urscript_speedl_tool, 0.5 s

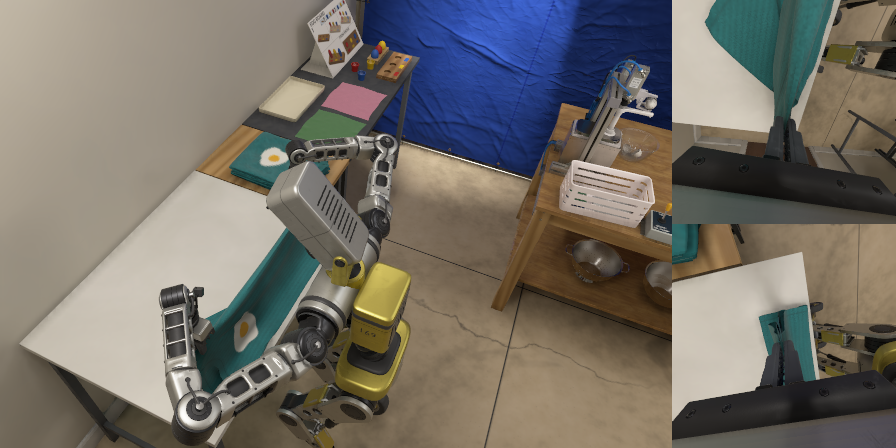R -56 1190 1215, 13 99 -6, 90 -15 -41, 4. L -308 1189 656, 14 99 -6, 90 -15 -41, 4. Base. Camera 1385, 3 73 68, 100 -4 0

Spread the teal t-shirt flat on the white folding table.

speedl(in_tool([-0.001, -0.072, 0.055, -0.09, 0.01, 0.00]), a=5) # right
rq_move(243) # right
speedl(in_tool([0.000, -0.073, 0.055, -0.08, 0.00, 0.00]), a=5) # left
rq_move(255) # left
set_base([0.000, 0.000, 0.000])
